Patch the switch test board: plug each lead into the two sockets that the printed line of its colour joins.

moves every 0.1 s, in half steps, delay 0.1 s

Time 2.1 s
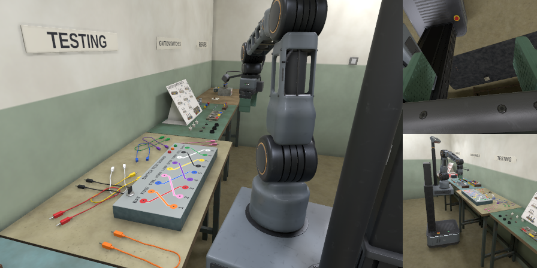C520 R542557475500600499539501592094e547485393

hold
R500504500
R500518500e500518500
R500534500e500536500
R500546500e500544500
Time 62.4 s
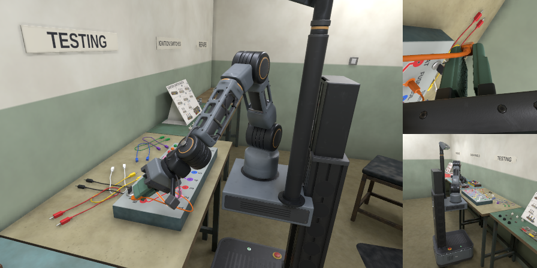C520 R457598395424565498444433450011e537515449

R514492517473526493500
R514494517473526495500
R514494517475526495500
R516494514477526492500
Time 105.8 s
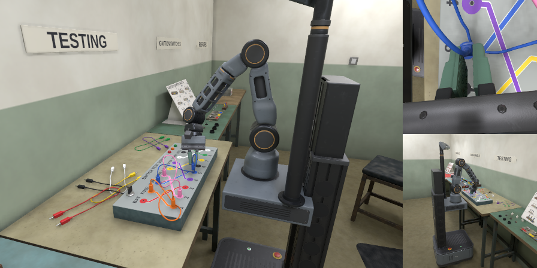C520 R490614469501587450400500499011e545506483

R496498496
R513496513
R524494521
R524494521
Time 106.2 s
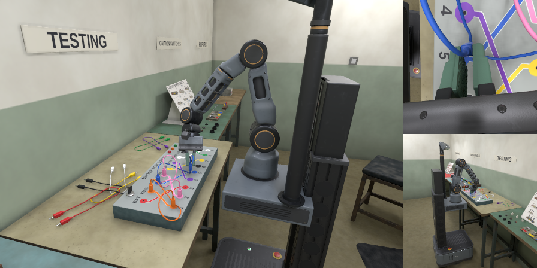C520 R490613468501587450400500499011e546506483

R515498512
hold
hold
hold
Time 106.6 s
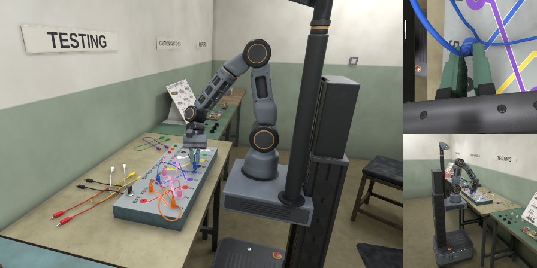C520 R493613471501587450400500499011e548506483

hold
R498500502
R498500502498500502500
R500504502
R500508500500500500500
R500510500
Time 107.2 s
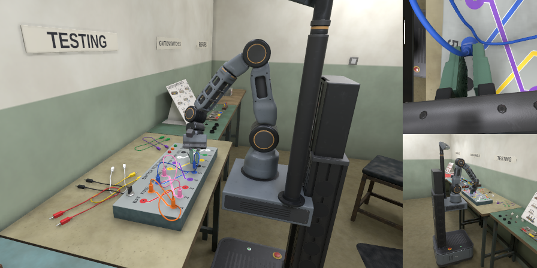C520 R492613471500586449400499499011e547506483

R500512500
R500512500
R500512500
R500512500
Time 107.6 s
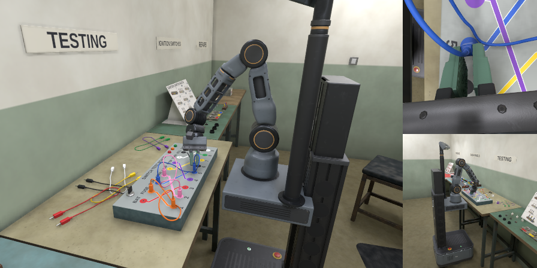C520 R492615471500586449400500499011e545506484

R500512500
R500514500
R500518500
R500518500
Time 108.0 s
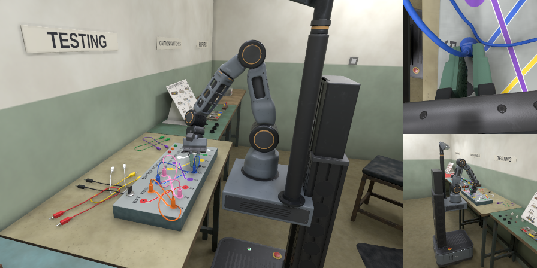C520 R493617471500586449400500499011e543507484

R498518500
R498524500
R498500500502500500500
hold
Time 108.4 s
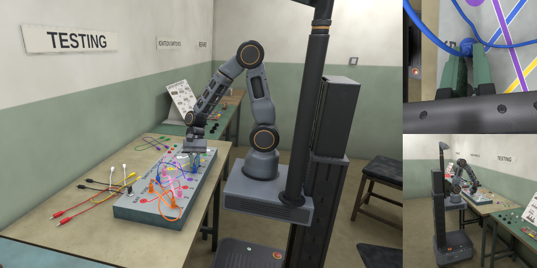C520 R493618471500585448400499498012e542507485

hold
hold
hold
hold
R498500500502502500518
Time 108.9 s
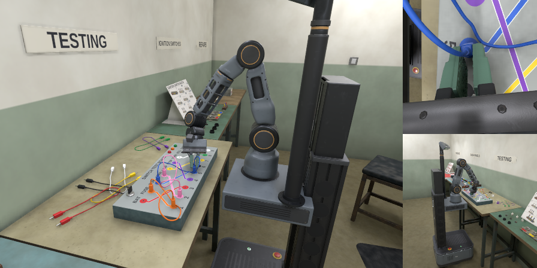C520 R493618471501586449400500498011e543507484

hold
hold
hold
hold
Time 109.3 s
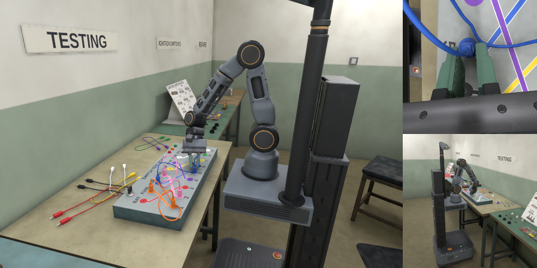C520 R492618471500586449400500499022e543507484

hold
R500484504
R501454510
R500428520502500500500
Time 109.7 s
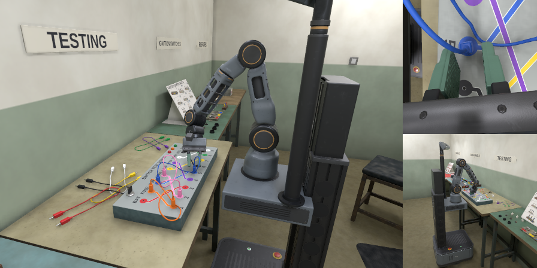C520 R492615471500586449400500499029e544507484

R496412533506502497500
R488424552513506495500
R478456575525510491500
R470486590533512488500
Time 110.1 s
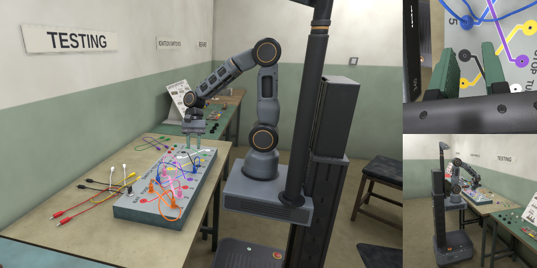C520 R490598483501591459400503504029e556505481

R466500594535512486500
R468506592535512488500
R468508592535512488500
R466510592535512488500
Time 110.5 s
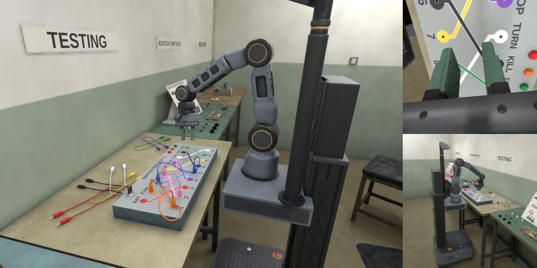C520 R483598503507598483401510514029e548506485

R466512592537512488500
R468512590537512488500
R468510590535512488500
R466512590535512488500
